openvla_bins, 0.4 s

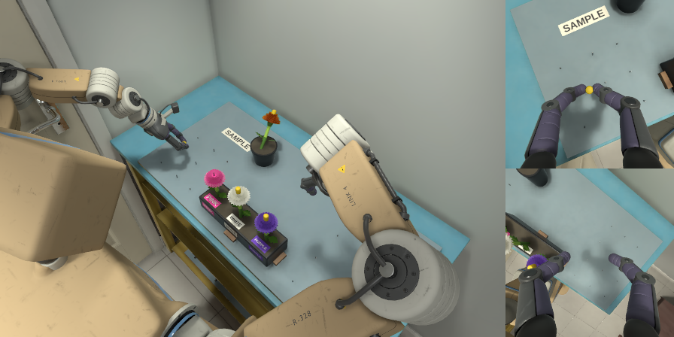R 171 55 814, 10 34 94, 98 13 -15, 60, tips 0 -39 146, 0 38 146. L -213 -79 1144, 49 38 78, 38 71 -59, 7, tips 0 12 146, 0 -12 147. Base. Camera 917, -4 -63 -78

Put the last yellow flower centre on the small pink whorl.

129 128 128 129 127 128 122 128 128 128 128 128 128 157 142 65 128 135 135 0 128 128 128 128 128 128 128 128 128
